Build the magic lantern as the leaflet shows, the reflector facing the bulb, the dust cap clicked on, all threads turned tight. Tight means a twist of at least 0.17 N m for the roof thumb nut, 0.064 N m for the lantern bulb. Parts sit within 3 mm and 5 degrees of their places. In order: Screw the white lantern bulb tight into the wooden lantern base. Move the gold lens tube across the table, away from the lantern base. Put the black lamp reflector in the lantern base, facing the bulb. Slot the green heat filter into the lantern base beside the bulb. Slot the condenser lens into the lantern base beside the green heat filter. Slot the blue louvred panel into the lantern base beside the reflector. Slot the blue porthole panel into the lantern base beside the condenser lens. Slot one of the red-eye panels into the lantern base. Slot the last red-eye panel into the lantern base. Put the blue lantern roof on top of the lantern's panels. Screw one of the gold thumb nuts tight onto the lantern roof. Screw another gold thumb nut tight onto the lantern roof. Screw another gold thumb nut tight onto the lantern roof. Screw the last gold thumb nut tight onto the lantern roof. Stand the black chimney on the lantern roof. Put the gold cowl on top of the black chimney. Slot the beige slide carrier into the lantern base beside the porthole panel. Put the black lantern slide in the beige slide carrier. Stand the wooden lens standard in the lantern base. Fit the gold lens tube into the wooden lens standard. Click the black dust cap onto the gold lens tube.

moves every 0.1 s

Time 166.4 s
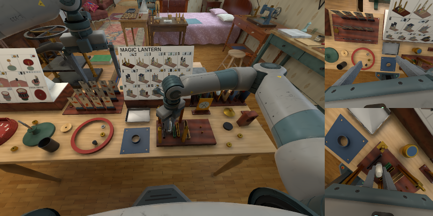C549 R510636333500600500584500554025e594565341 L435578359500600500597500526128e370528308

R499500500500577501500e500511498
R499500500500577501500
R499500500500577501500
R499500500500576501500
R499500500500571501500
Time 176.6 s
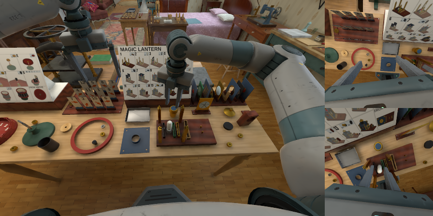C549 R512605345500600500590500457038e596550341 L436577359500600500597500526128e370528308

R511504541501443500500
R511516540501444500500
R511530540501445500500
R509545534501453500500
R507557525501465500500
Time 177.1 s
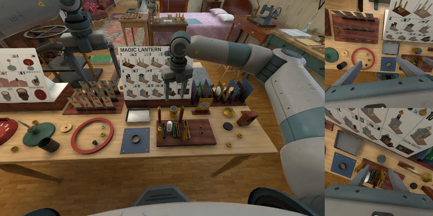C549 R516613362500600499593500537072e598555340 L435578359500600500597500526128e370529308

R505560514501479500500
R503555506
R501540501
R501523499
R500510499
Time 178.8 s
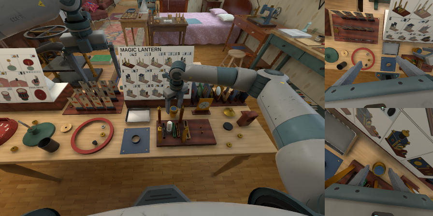C549 R517640365500600500585500553072e598570338 L435578358500600500597500526128e370529307

hold
R501499499500500500460
R501499499500500500460
R500499500500500500460
hold
R500499499
hold
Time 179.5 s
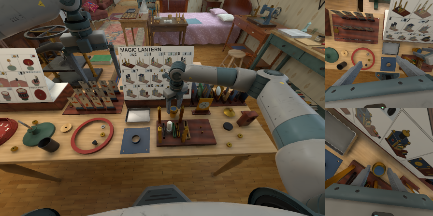C549 R517641366500600500585500553064e598571338 L435578359500600500597500526128e370529308

R501499499500500500460
R501499499500500500490
R501499499500500500490
R501499499500500500490
hold
hold
R500499499
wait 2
R500482499
R500464499e499477504
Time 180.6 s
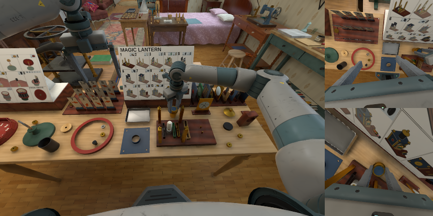C549 R517640365500600500585500553045e598570338 L435578358500600500597500526128e370529307

R501441499
R505427497
R516423493
R531428487
R551448480
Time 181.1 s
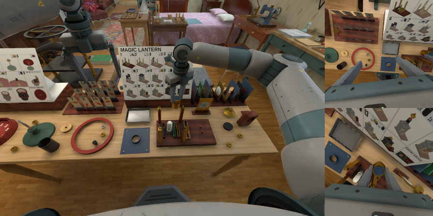C549 R521615364500600500585500553045e602555338 L436578358500600500597500526128e370529307

R567471475500501500500
R577493471
R581508470499502499500
R582515469499502499500
R581518469
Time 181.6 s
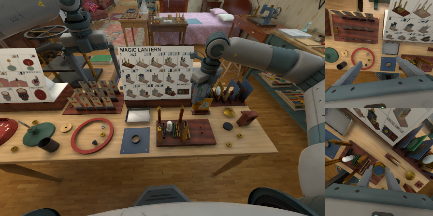C549 R549610354500600501586500552045e627554323 L435578359500600500597500526128e369529308

R581519469e565505435
R581519469500502500500
R581519469
R581518469
R580518469499501499500
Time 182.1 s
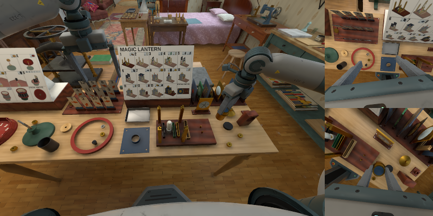C549 R578617344499600501587500550045e652555295 L435578359500600500597500526128e369529308

R580518469499502499500
R580518470
R580518470500502499500
R578518471
R573520472
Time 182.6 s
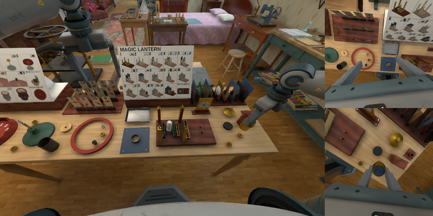C549 R609624333499600500588500548045e664554264 L435577359500600500597500526128e369529308

R557525478500501499500
R538528485
R519522492
hold
hold
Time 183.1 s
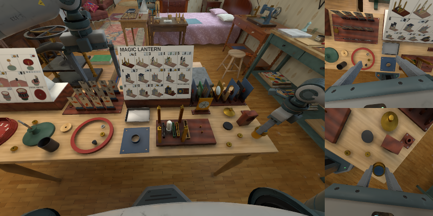C549 R628635327500600500588500547045e666552252 L435578359500600500597500526128e369529308

hold
hold
hold
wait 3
R498498499
hold
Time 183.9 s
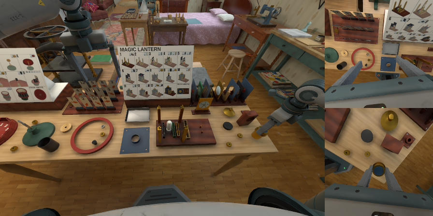C549 R628635326500600500588500547045e666552252 L435578359500600500597500526128e369529308

hold
hold
R499505500
R499512500
R499516500
R498514499
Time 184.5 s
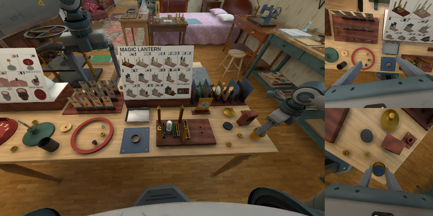C549 R628637327500600500588500547045e666553253 L435578359500600500597500526128e369529308

R499509499
hold
hold
hold
hold
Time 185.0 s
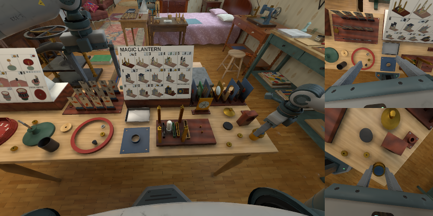C549 R628640327500600500588500547045e666553253 L435578359500600500597500526128e369529308

R499501499500500500515
hold
hold
hold
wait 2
R499482500
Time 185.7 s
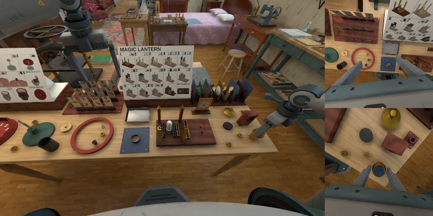C549 R627641327500600500588500547060e666553253 L435578359500600500597500526128e369529308

R499464502501501500500
R500447515501503500500
R500441530500506500500
R500450552500509500500e493503547
R500464569499511500500e487505565
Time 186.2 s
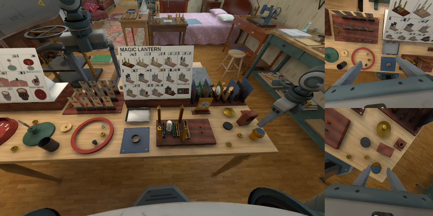C549 R628624335500600501590500543060e665553258 L435578359500600500597500526128e369529309

R500476580500513500500e481505575
R501482585500514500464e475504579
R501483586500515499500
R501484586501515499500
R501485586501515499500
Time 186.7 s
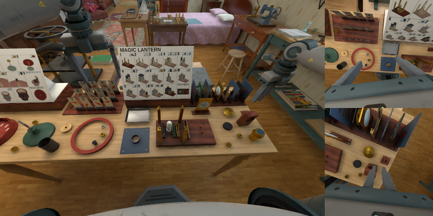C549 R628616367499600499597501525024e656555286 L435578359500600500597500526128e369529308

R501486587501514499500
R501487584501514499500
R500490579501513498500
R500501562501511498500
R500513543501508498500
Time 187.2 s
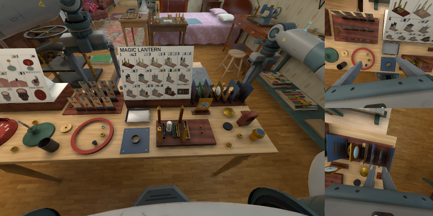C549 R629612397498600499600502508024e636553314 L435578359500600500597500526128e369529307

R501516523
hold
R502505503
hold
hold
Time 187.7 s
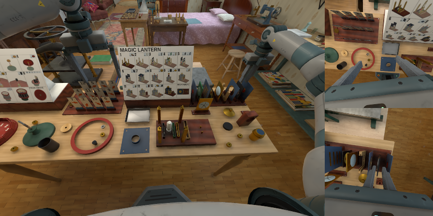C549 R629617405500600500600500503024e631555320 L435578358500600500597500526128e369529307

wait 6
R499499498
hold
hold
hold
R498506498
